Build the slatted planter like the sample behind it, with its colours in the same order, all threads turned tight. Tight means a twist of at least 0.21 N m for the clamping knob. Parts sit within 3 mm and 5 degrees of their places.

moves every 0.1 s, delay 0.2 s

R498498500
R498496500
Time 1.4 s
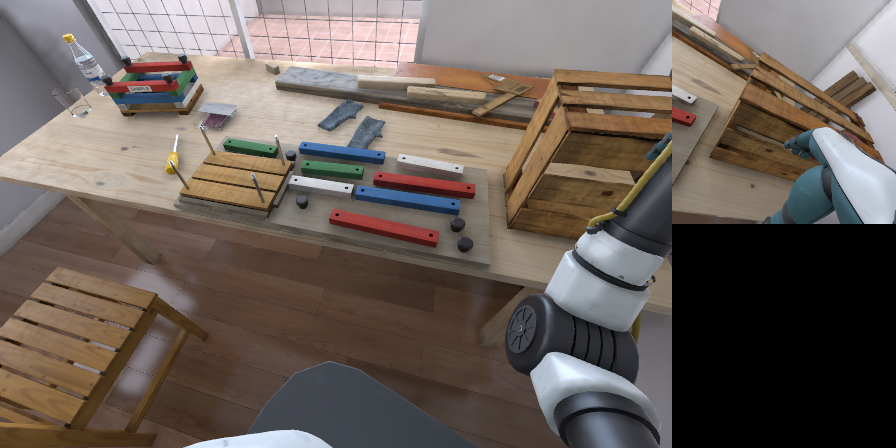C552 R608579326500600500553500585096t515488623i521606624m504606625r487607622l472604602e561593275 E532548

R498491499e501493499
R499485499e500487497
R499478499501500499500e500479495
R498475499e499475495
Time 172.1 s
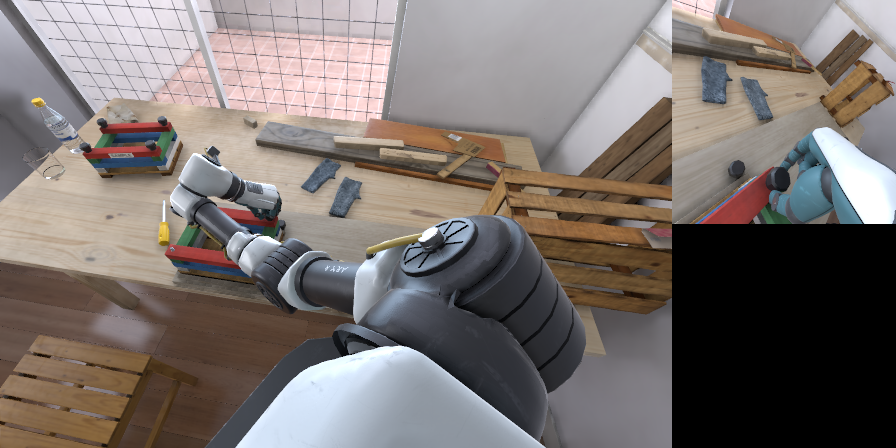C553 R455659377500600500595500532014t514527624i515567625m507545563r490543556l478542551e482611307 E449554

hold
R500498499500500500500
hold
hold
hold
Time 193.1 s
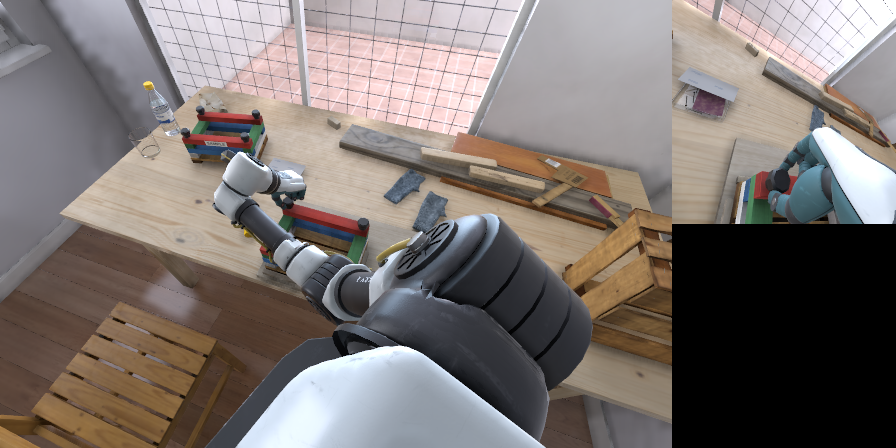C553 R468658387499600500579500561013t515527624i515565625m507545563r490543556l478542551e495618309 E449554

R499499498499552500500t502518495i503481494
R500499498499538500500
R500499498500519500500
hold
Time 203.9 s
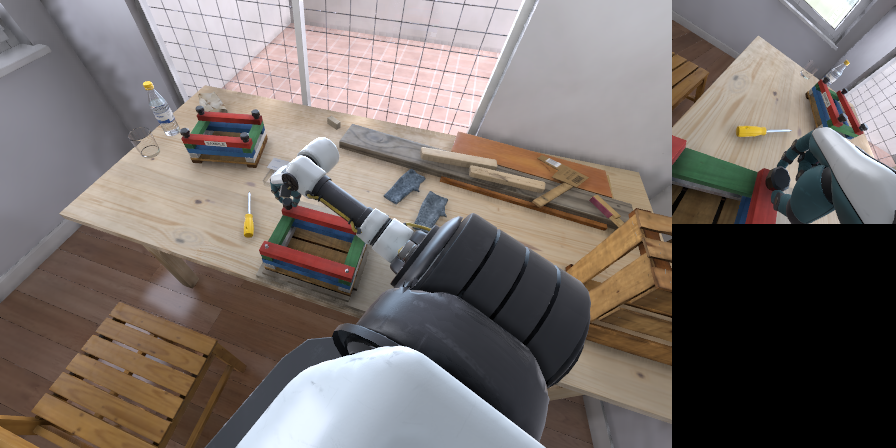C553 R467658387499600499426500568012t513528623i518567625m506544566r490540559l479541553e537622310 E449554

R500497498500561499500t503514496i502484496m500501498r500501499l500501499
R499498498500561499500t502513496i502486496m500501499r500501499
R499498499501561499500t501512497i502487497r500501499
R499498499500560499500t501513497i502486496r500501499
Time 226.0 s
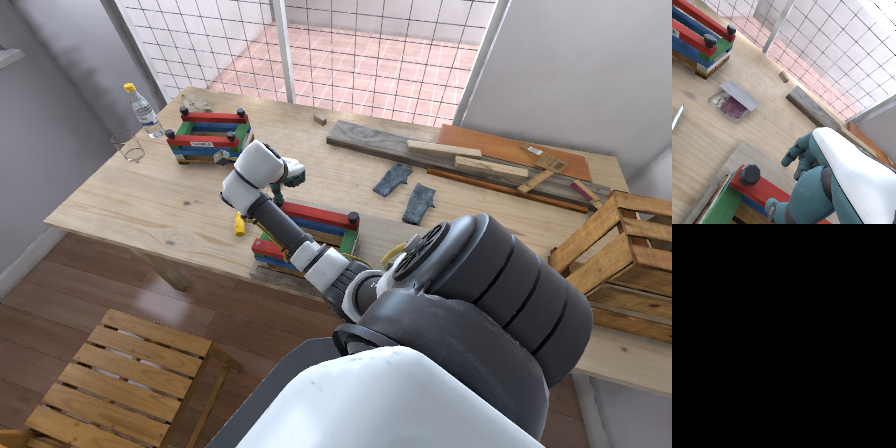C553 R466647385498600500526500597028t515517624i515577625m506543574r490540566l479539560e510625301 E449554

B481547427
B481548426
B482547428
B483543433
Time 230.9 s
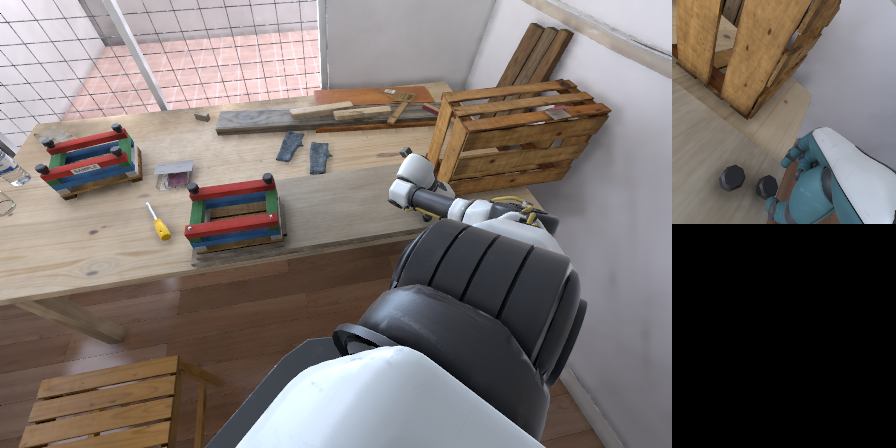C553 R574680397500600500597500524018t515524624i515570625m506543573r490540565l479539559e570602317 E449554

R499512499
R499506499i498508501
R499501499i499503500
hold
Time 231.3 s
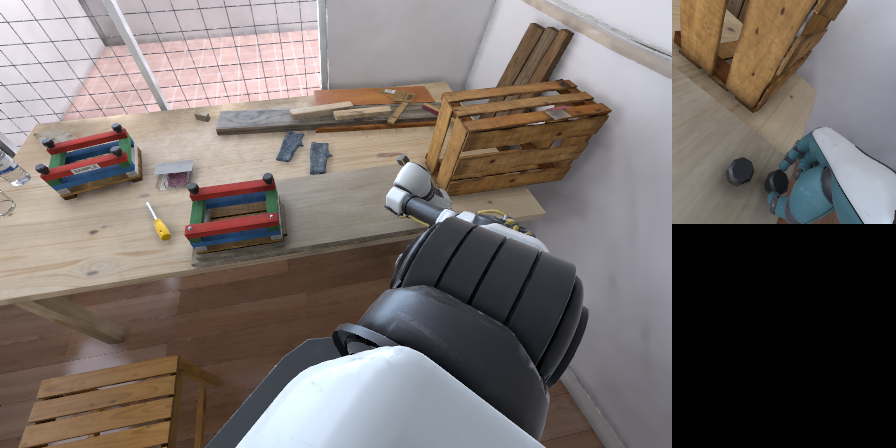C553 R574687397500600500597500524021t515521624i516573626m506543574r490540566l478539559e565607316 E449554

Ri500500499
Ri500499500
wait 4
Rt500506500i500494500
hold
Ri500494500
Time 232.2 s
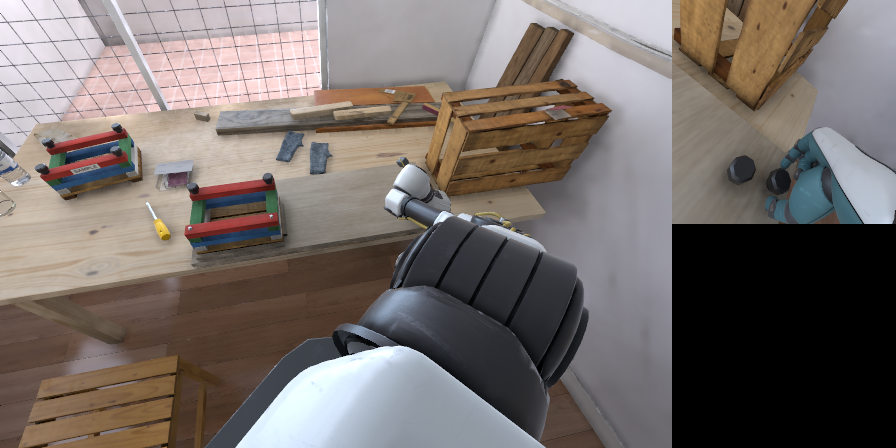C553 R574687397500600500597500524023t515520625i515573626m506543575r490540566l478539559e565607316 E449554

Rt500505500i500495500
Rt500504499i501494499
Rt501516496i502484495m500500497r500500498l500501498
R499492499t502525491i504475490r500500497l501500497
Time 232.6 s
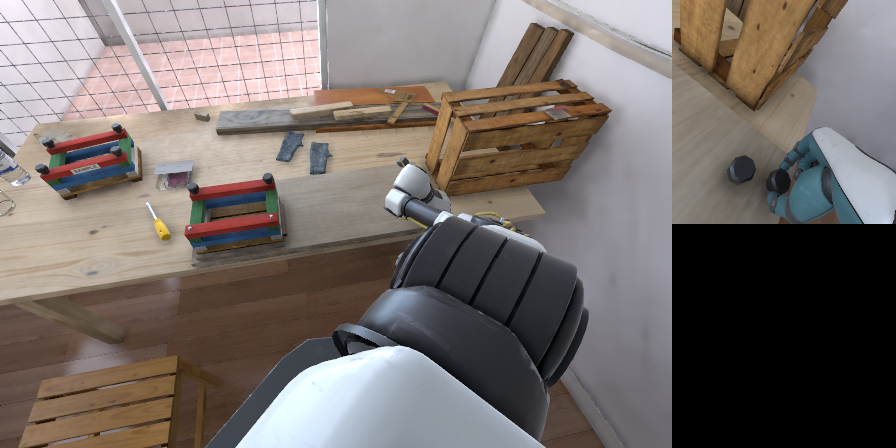C553 R574687397500600500597500524015t515526625i515567626m506543575r490540566l478539559e565607316 E449554

R499483499t502522493i503479492m500500497l501501497
R496475500500497500500i503479493m500500497r500500497l501501498
R489472501500492500500m500500497r500500497l501500498
R481475503500484500500t501520494i503480494m500500497r500500497l500500498
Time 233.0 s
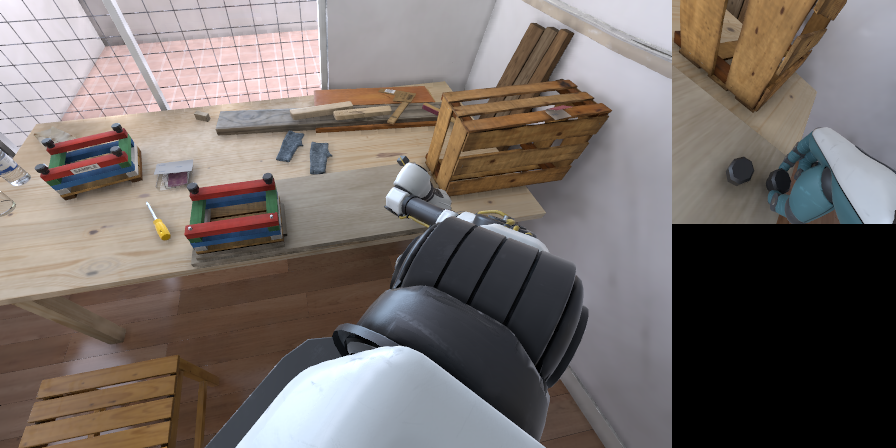C553 R574683397501600500597499525012t516527624i515565625m506543571r490540563l479540556e570603317 E449554

R472479504499477500500i503481494m500500497r500500497l500500498
R467483505499472500500t501518495m500500497l500500498
R465484506500471500500t501517496i503483495m500500497r500501497l500501498
R465485506500471501500t501516496i503484495m500500497l500501498
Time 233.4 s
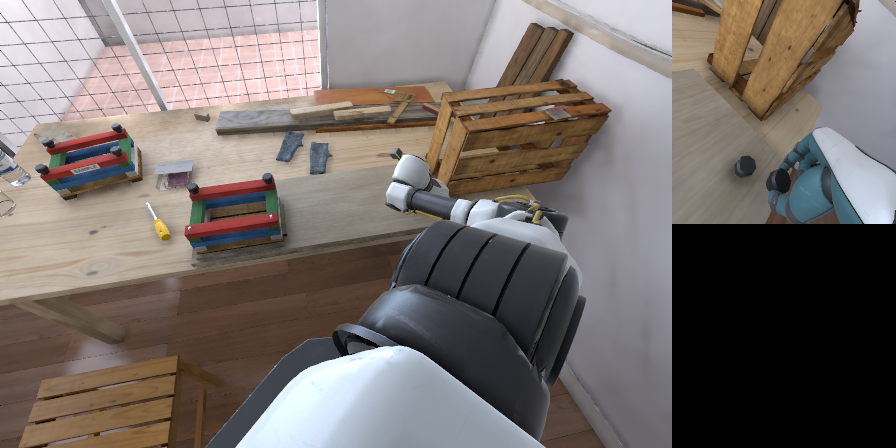C553 R566675399501600500588500547012t515527624i515566625m507544567r490540559l479540554e577595318 E449554

R465484506500470501500t501515496
R465484506500470500500t501514496i502485496m500501498r499501499l500501499
R465485505500470500500i501486496
R465485506500470500500m500501499r499501499
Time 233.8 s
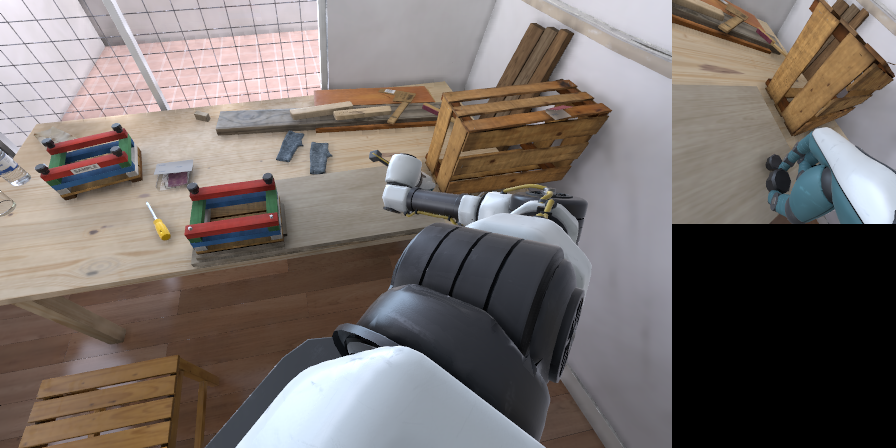C553 R553669401500600500563500578013t515527624i516566625m507544564r491541557l479541552e581589319 E449554

R466484506500470500500r500501499
R465484506500471500500i502486496
R465484506500471500500
R465484506500471501500
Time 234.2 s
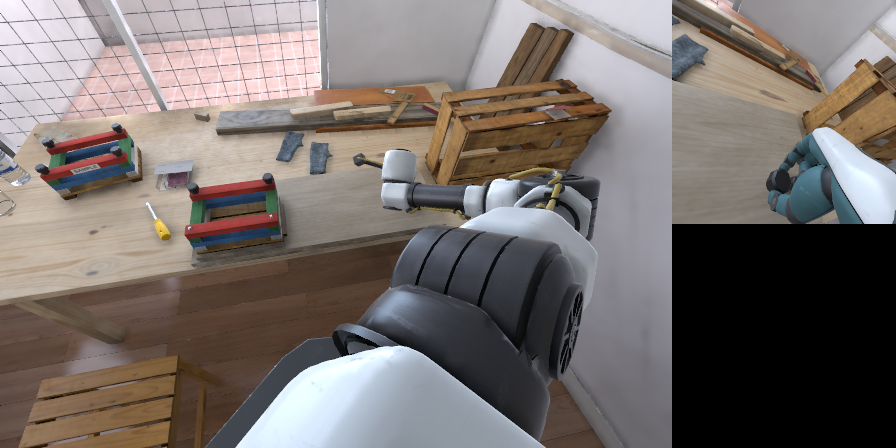C553 R540664404501600500526500596014t515527624i515566625m507545563r490542556l478542551e582583322 E449554

R465484506500470501500
R466484506500471500500
R466484506500470500500
R466484506500470500500
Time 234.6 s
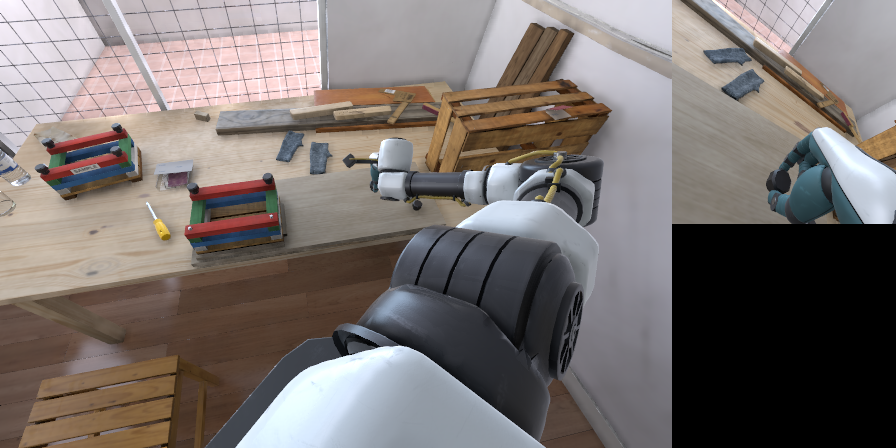C553 R526658406500600500486500599014t515527624i515566625m507545563r490542556l478542551e580580326 E449554

R466485506500471500500
R466485505500471500500
R466486503500470500500
R466487500500469500500
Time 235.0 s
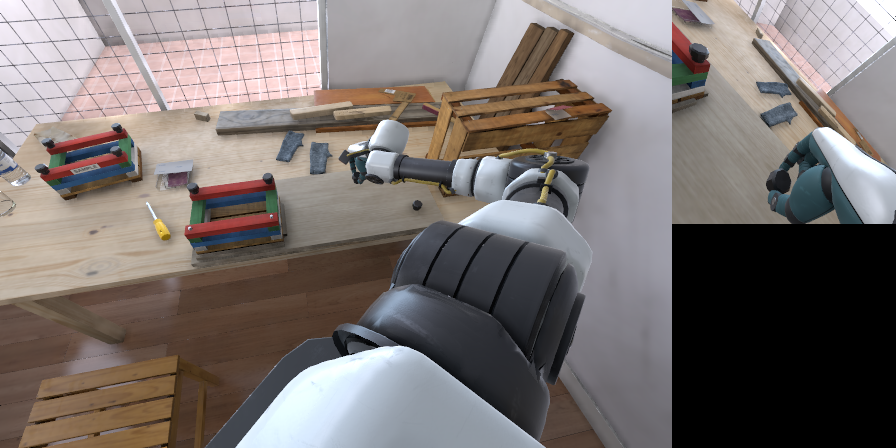C553 R513653409500600500449500586014t515527624i515566625m507545563r490542556l478542551e575585328 E449554

R466489496500470500500
R467490491500470500500
R467493486500470500500
R468495482501469500500
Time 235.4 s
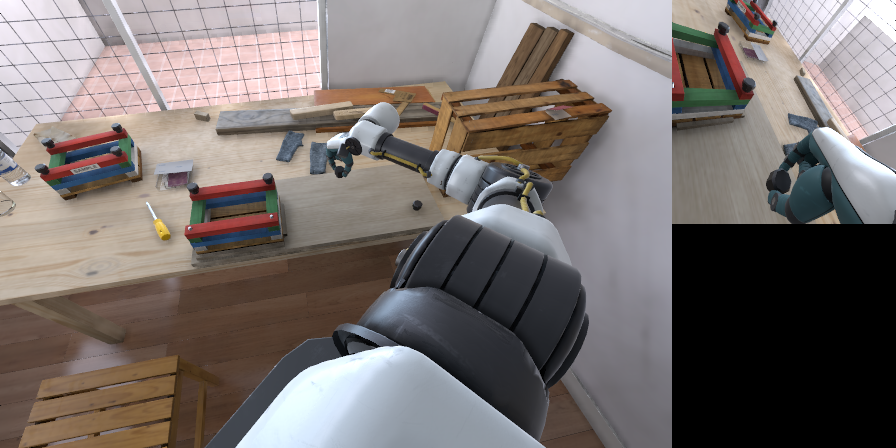C553 R500648409500600500419500559014t515527624i515566625m507545563r490542556l478542551e565592331 E449554

R468497479501469500500
R469498477500470500500
R469498476500471499500
R470498476500471500500
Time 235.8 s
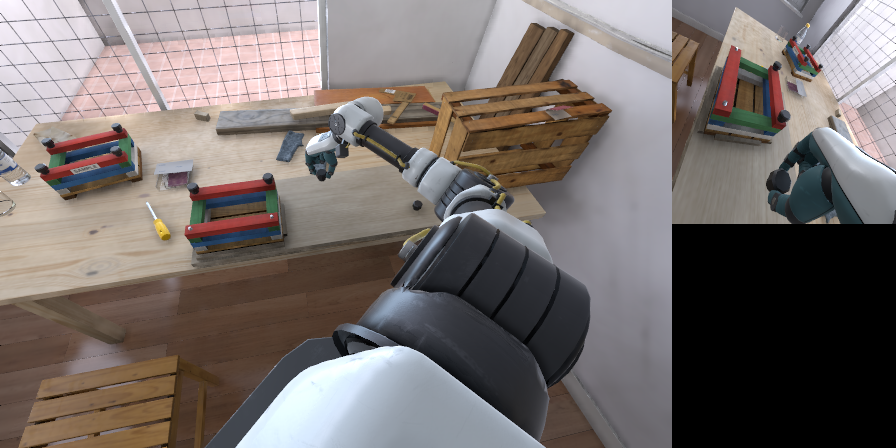C553 R487647402500600500402500521014t515527624i515566625m507545563r490542556l478542551e553599332 E449554

R470499476500470500500
R470499476500470500500
R468498475500470500500
R469498475500470499500
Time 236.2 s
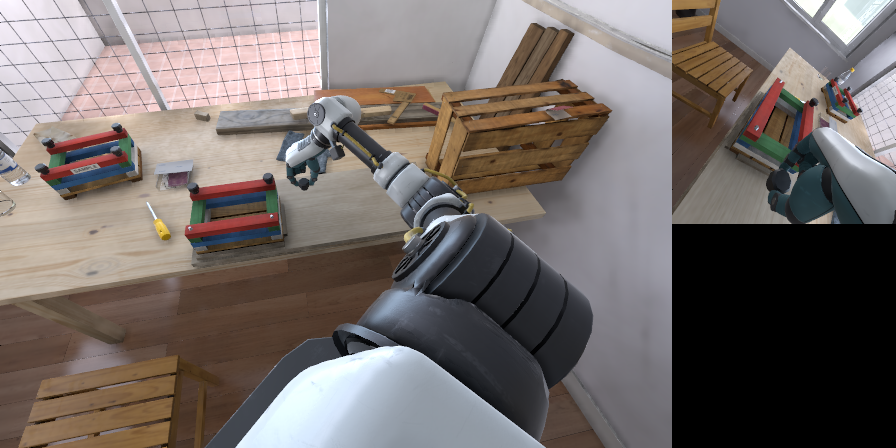C553 R475647393500600500402500481014t515527624i515566625m507545563r490542556l478542551e538604333 E449554

R469498475500470499500
R470498476500471500500
R471498477500473500500
R477500481500478500500
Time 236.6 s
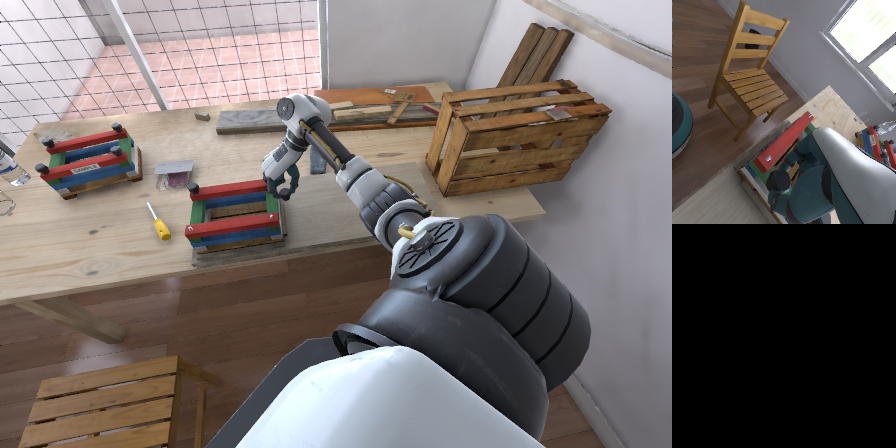C553 R463647383500600500418500443014t515527624i515566625m507545563r490542556l478542551e519606332 E449554

R485502487500485499500
R493502493500492500500
hold
R501499498500500500500
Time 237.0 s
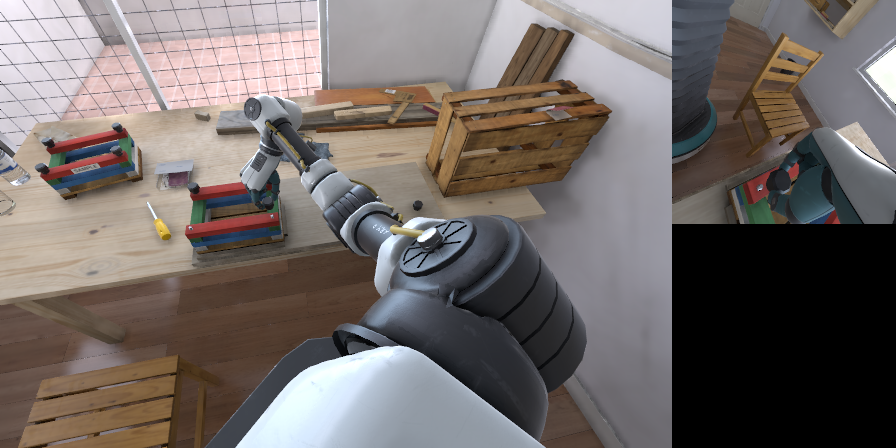C553 R455648377500600500436500423014t515527624i515566625m507545563r490543556l478542551e508605331 E449554

hold
hold
hold
hold
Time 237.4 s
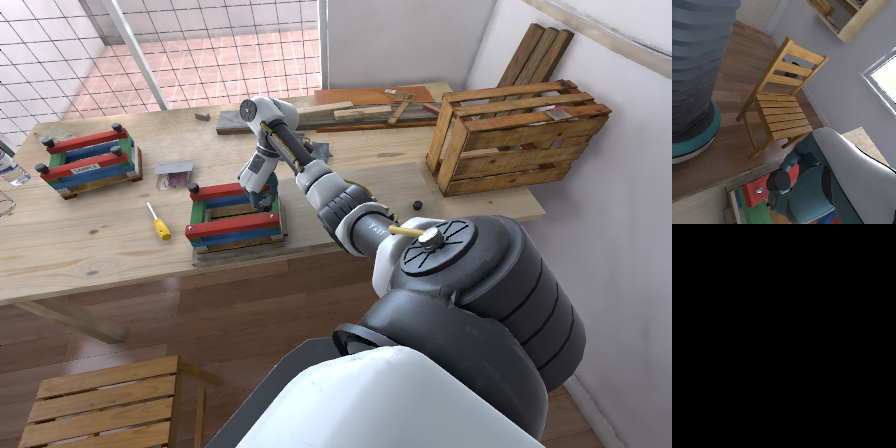C553 R455649377500600500437500422014t515527624i515566625m507545563r490542556l478542551e508605331 E449554

hold
hold
R501498499
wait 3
R502506498
R503514499
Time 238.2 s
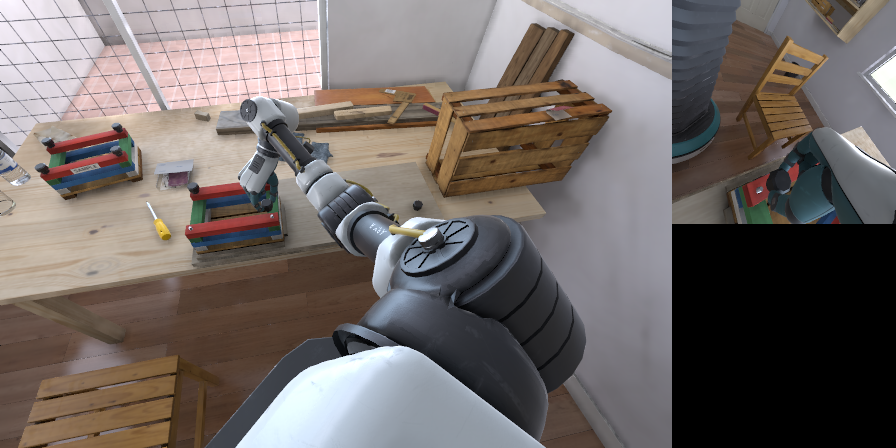C553 R455649377500600500437500422014t515527624i515566625m507545563r490543556l478542551e508605331 E449554

R503519498
R501516499
R501512499
R500508499501502500500
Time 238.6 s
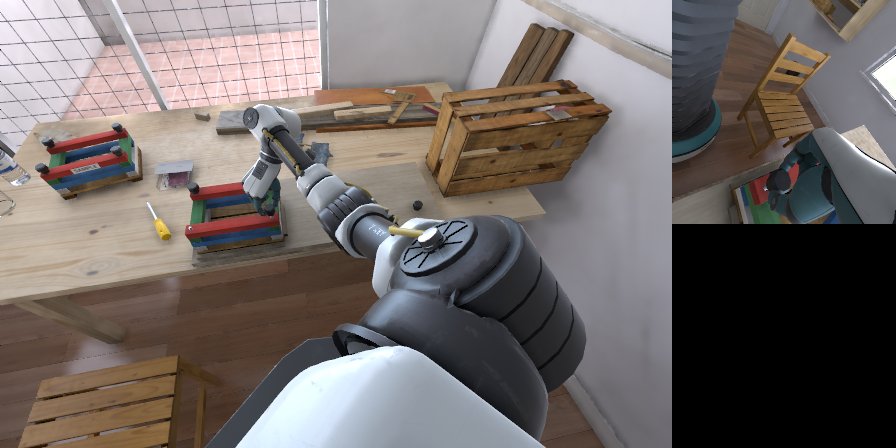C553 R456656377500600500437500422014t515527624i515566625m507545563r490543556l478542551e507606330 E449554

R500504499501512500500
R500500498501524500500
R501500499500540500500t501516496i503485496r500501500
R501500499500551500500t502517495i503484495
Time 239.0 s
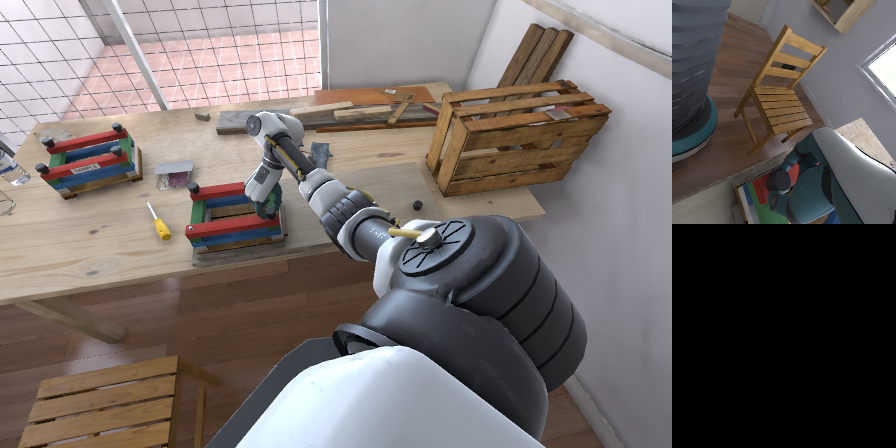C553 R456658377500600501426501433014t515526624i515566625m507545563r490543556l478542551e512609328 E449554

R501500498500558501500t502517495
R501500498501558501500t502517495i502483494
R500500497500558501500t502518495i502482494
R500500497500557500500t503519494i503480493
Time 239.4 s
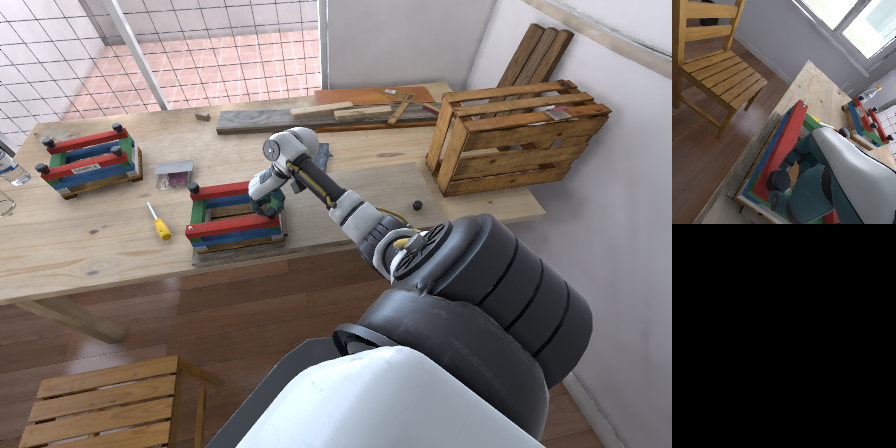C553 R456658378501600500400501498013t515527624i516566625m507545563r490543556l478542551e529618319 E449554

R500500498500557500500t503521494i503478493
R500500498501557500500t504521494
R500499498501558500500
R500499498501559500500t503520494i503479493
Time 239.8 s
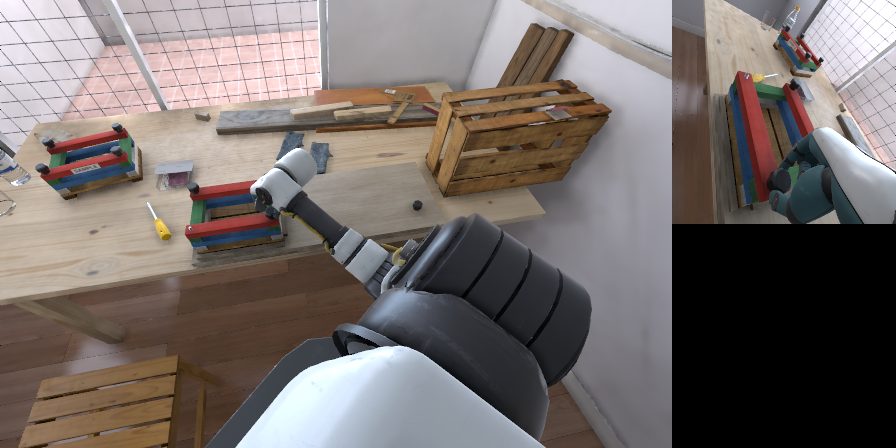C553 R456658378500600500427500568013t514527624i515566625m507545563r490543556l478542551e526627304 E449554

R500500498500561499500t503518495i503480494
R500500498500561499500t503516495i503481494
R500500498500561499500t503516496i503482495
R500500498501560499500t502515496i503483495
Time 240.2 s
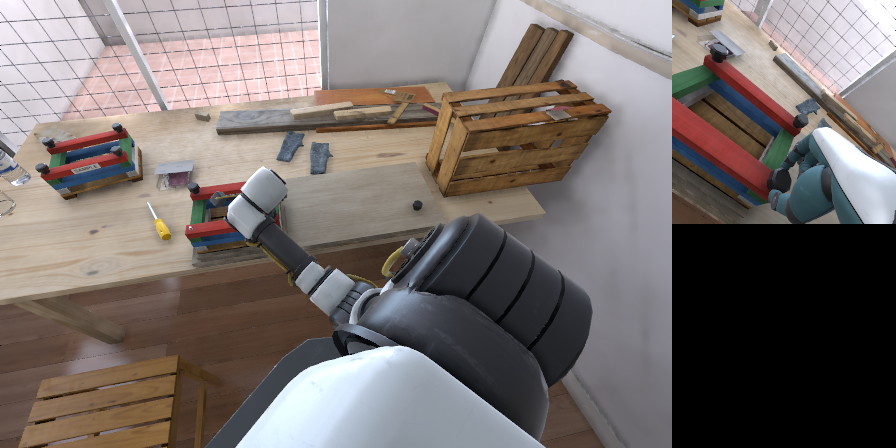C553 R456658378500600499498501600013t515528624i515566625m507545563r490543556l478542551e508628294 E449554

R500500498501560499500
R499500498500561500500
R499500498500561500500
R500500498500560500500
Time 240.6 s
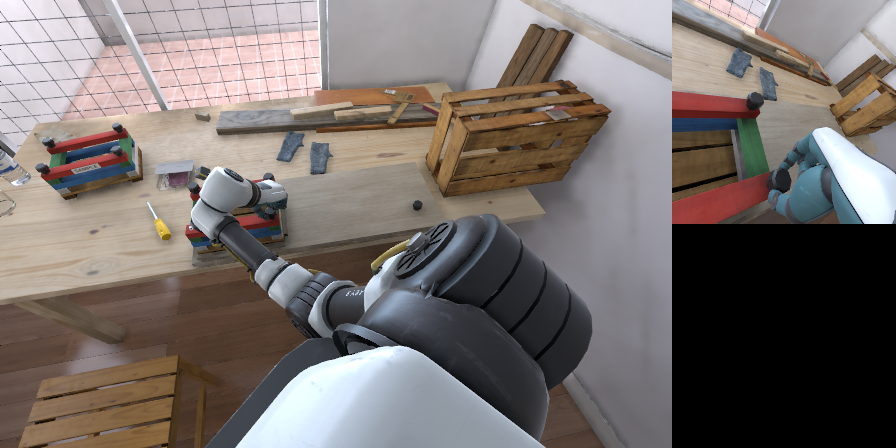C553 R456658378500600500570500571013t515528624i515566625m507545563r490543556l478542551e491620299 E449554

R500499498500544499500
R500499498499522499500
hold
hold
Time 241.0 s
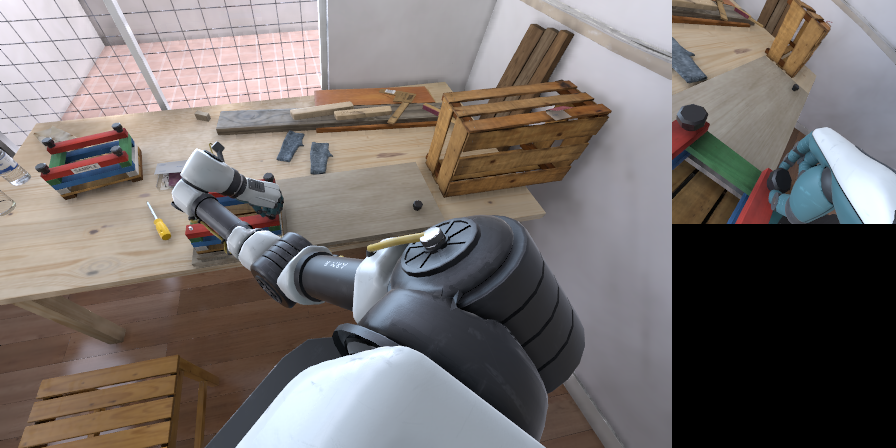C553 R456658378501600500598499519013t515528624i515566625m507545563r490543556l478542551e481608309 E449554

R500499498500498501500t503514496i502484495
R500499498500495501500t501507499i501493499
R500499498500491500500t499500500i500501500
R500499498500485500500t499498500i500503500
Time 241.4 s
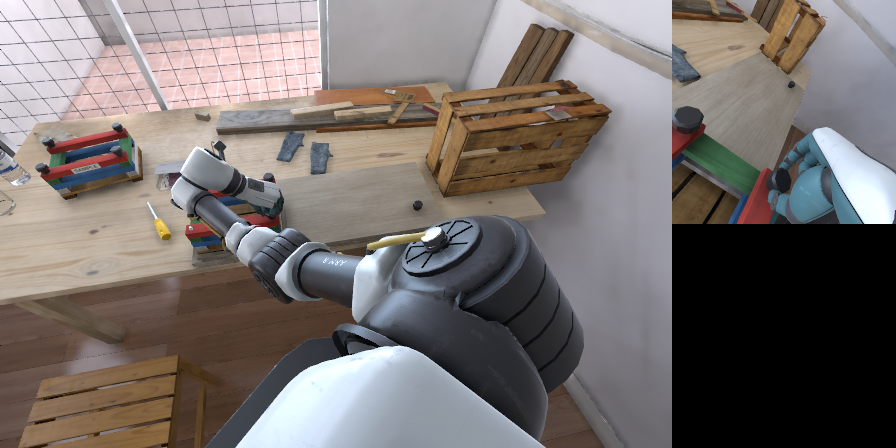C553 R456658378500600500598500521013t516527624i515567626m507545563r490543556l478542551e481609309 E449554

R500500498500470500500t499496500i500504500
R500499499500454500500t499492500i500507500m500499504r500499502l500499501
R500498498500446500500t500493500m500499506r500498506l500500503
R501497498500444500500t500496500m500500506r500499504l500499503
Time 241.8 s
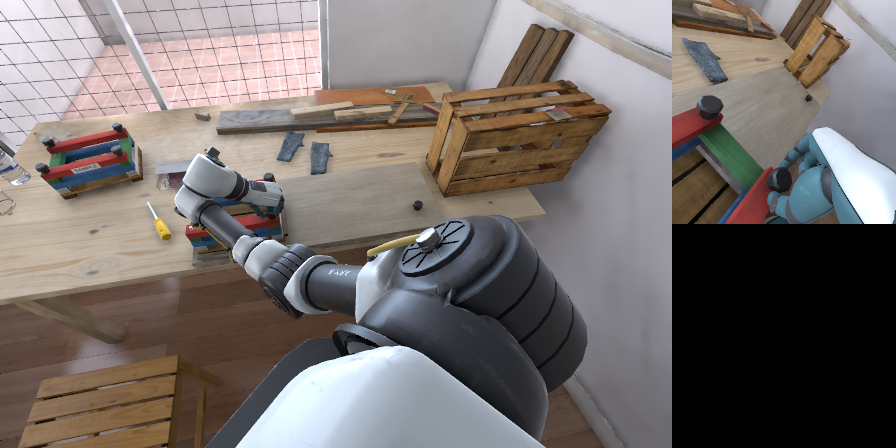C553 R456659377500600499583500556020t515523624i515572626m507544564r490543557l478542551e487617302 E449554

R501498499500444500500i500501500m500500506r500497504l501497504
R501498500501443500500i500499500m500500505r500498504l501498505
R500498499501443500500
R500498499500444500500m500500502
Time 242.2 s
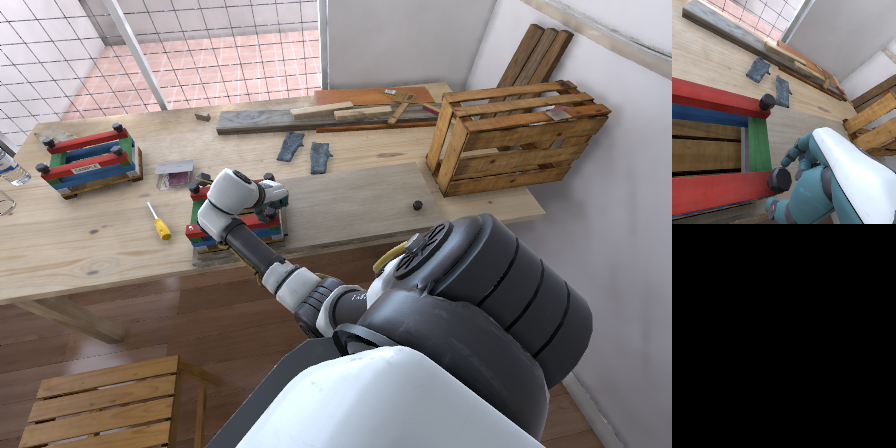C553 R456658378500600499521501598026t515519624i515576626m507544572r490540563l479539557e502627294 E449554

R500498499500444500500r500501502l500500501
R500498499500443500500l500500501
R500499499500443500500
R500499499499443500500
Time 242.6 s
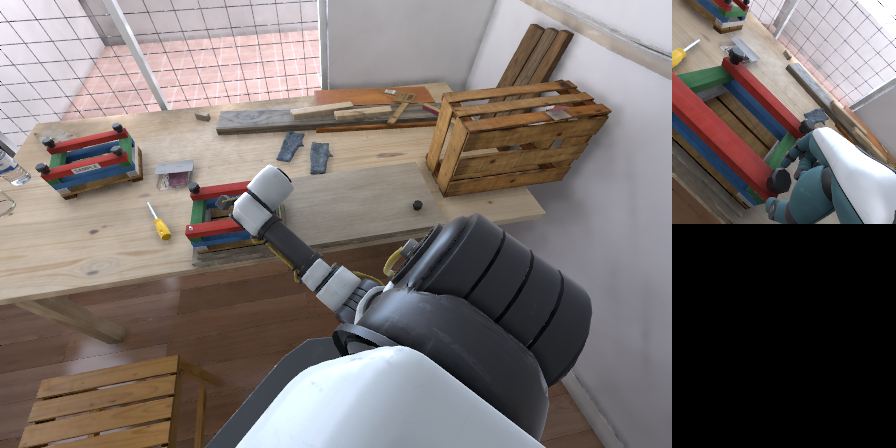C553 R456658378501600501447500585026t515519624i515575626m507544574r490540566l479539559e520629299 E449554

R500499499499443500500
R500498499498444500500
R500498500498443500500
R500498500498444500500
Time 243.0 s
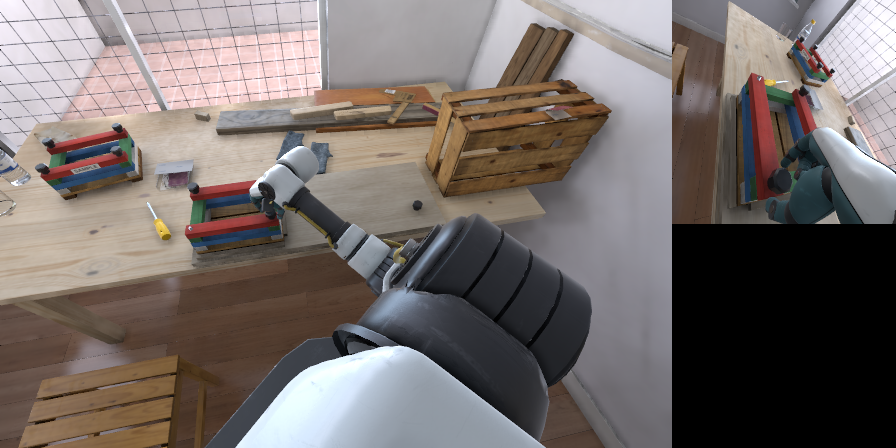C553 R456658377501600501403501523026t515519624i515575626m507544574r490540566l479539559e530622313 E449554

R500498500499443500500
R500497500499443500500
R499497499499446500500
R499497498499449500500
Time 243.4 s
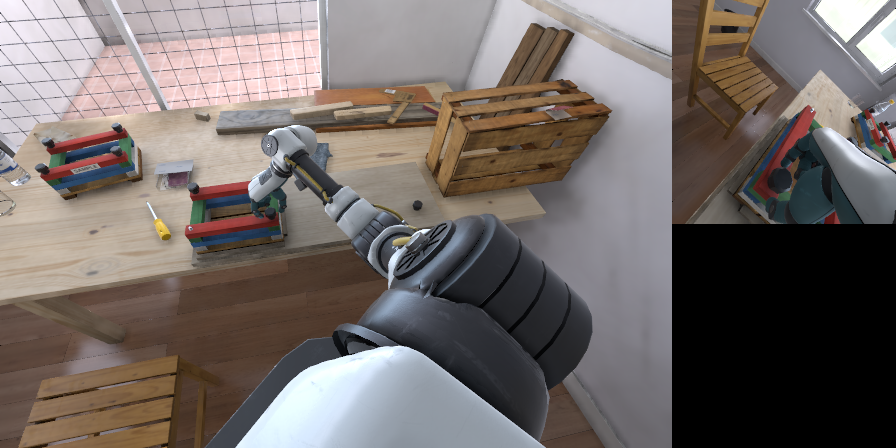C553 R456658378501600501414501449025t515519624i515575626m507544574r490540566l479539559e518612326 E449554

R500497497499463500500
hold
R502498498500495499500
hold
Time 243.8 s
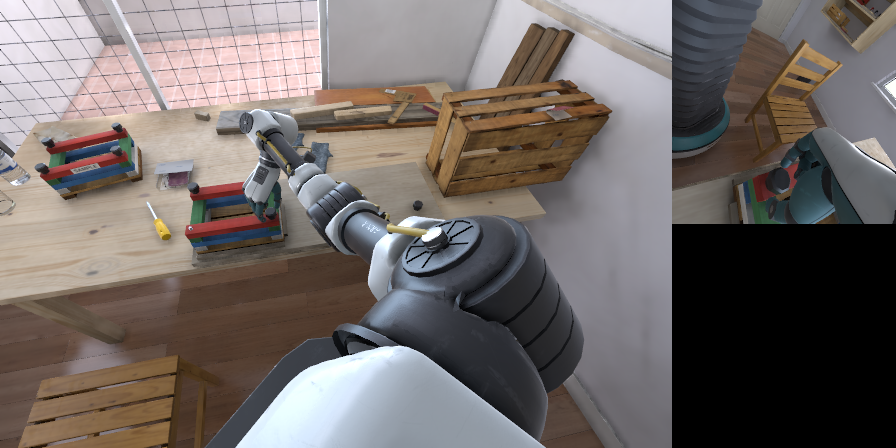C553 R456658377499600500449500414025t515519624i515575626m507544574r490540566l479539559e502603331 E449554

hold
R500498498500502500500t501505500i500494500
R500498499500503500500
R501498499500506500500t500505500i500494500
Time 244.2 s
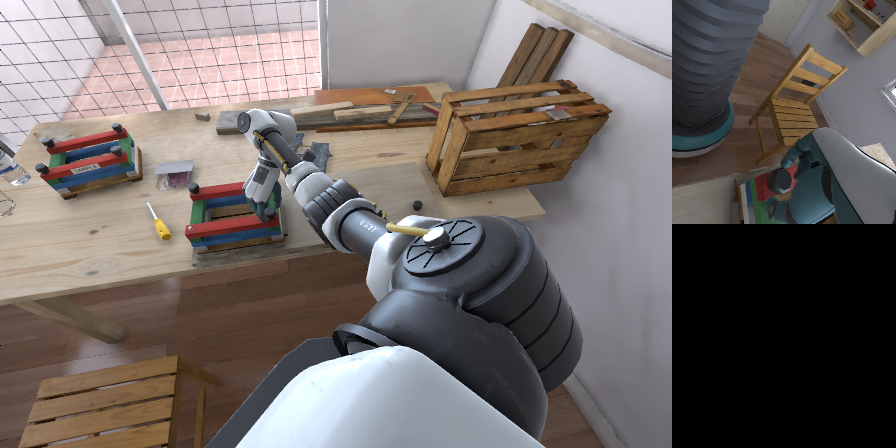C553 R456658377500600500449500414024t515520624i515573626m507544574r490540566l479539559e501602331 E449554

R501498499500511500500t500504500i500495500
R501498499501526500500t500504500
R501498499501542500500t500504500i500498499
R502498498500552500500t500503499i500493498
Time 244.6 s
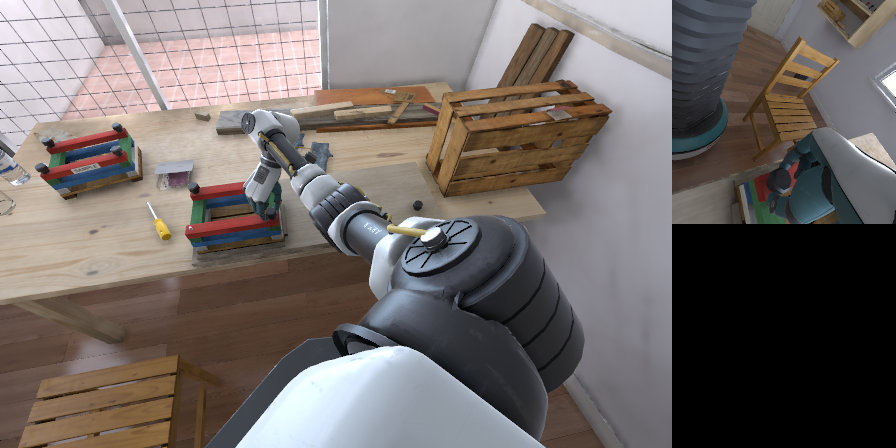C553 R456658378500600500435501424016t515525624i515568626m507544574r490540566l479539559e508606329 E449554

R501498498500555501500t501508498i501487497m500500497r500500497l500500498
R500498498500556501500t502512496i503481495l501500497
R501498498501556501500t502514496i503480494m500500497r500500497
R501498498501556501500m500500497r500500497l501501497
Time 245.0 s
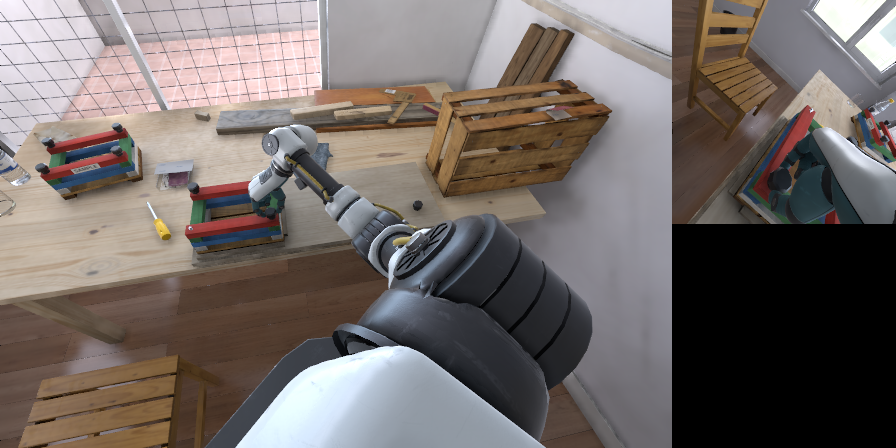C553 R456658377501600500401501486014t515527624i515568626m507544572r490540564l479539558e527617321 E449554

R501498498501556500500m500500497r500500497
R501498498501557500500i502482495m500500497r500500497l500500498
R501497498501557500500t502513497m500500497r500500497l500500498
R501497498501556500500
